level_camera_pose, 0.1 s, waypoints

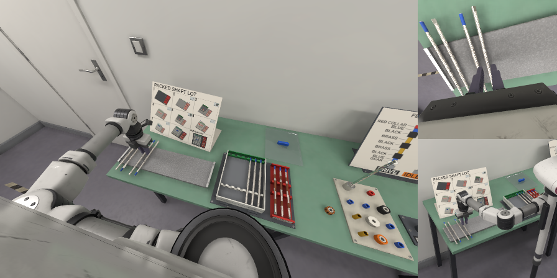R -324 574 421, 0 100 0, 96 0 -28, 17. Base. Head 16 49. Camera 1440, 0 75 66, 100 0 0
R419644355500600500596500472017 B500500500 E500500

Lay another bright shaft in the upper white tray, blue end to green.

R419652355499600499596501472017 E497500
